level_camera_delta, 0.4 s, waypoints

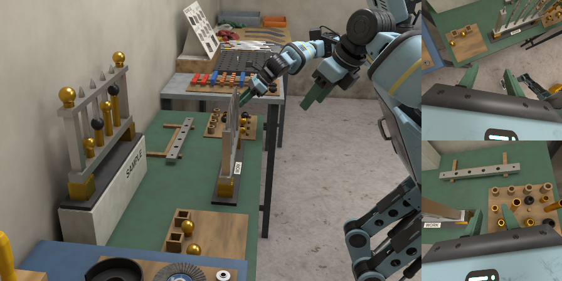R 122 571 1539, -69 72 -1, -3 -1 100, 43. L 240 322 880, -37 86 34, 68 0 73, 56. Base. Camera 718, 0 44 90, 100 0 0

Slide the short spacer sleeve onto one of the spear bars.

R496563503500500499500 L500500500500500500500 B500500500
